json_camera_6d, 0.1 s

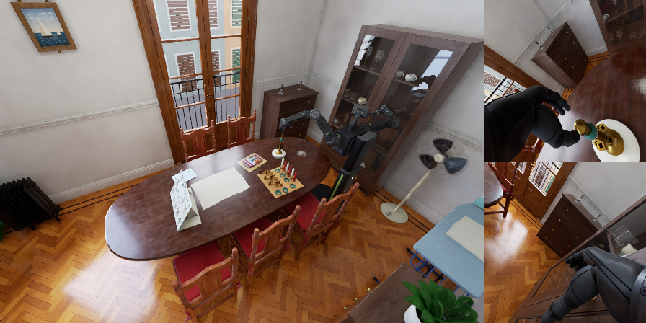R 1505 -504 2388, -3 75 66, -52 -57 63, 81, tips 13 -10 103, 18 89 104, 3 90 105, -11 90 102, -24 88 86. L 438 -316 2179, -2 76 65, -14 64 -75, 36, tips 13 -15 104, 20 -64 106, 6 -64 105, -9 -34 55, -18 -33 50. Base. Camera 1497, 3 -75 -66
{"right": {"position": [1.505, -0.504, 2.388], "rotation": [-0.852, 0.325, -0.410, -0.522, -0.572, 0.632], "gripper": 0.081, "thumb": [0.013, -0.010, 0.103], "index": [0.018, 0.089, 0.104], "middle": [0.003, 0.090, 0.105], "ring": [-0.011, 0.090, 0.102], "little": [-0.024, 0.088, 0.086]}, "left": {"position": [0.438, -0.316, 2.179], "rotation": [0.989, 0.112, -0.094, -0.144, 0.643, -0.752], "gripper": 0.036, "thumb": [0.013, -0.015, 0.104], "index": [0.020, -0.064, 0.106], "middle": [0.006, -0.064, 0.105], "ring": [-0.009, -0.034, 0.055], "little": [-0.018, -0.033, 0.050]}, "base": [0.000, 0.000, 0.000]}

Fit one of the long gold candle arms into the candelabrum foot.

{"right": {"position": [1.505, -0.503, 2.388], "rotation": [-0.852, 0.326, -0.409, -0.522, -0.573, 0.632], "gripper": 0.081, "thumb": [0.013, -0.010, 0.103], "index": [0.018, 0.089, 0.104], "middle": [0.003, 0.090, 0.105], "ring": [-0.011, 0.090, 0.102], "little": [-0.024, 0.088, 0.086]}, "left": {"position": [0.438, -0.317, 2.178], "rotation": [0.989, 0.112, -0.095, -0.145, 0.644, -0.752], "gripper": 0.039, "thumb": [0.013, -0.013, 0.104], "index": [0.020, -0.066, 0.106], "middle": [0.006, -0.066, 0.105], "ring": [-0.009, -0.033, 0.056], "little": [-0.018, -0.032, 0.051]}, "base": [0.000, 0.000, 0.000]}
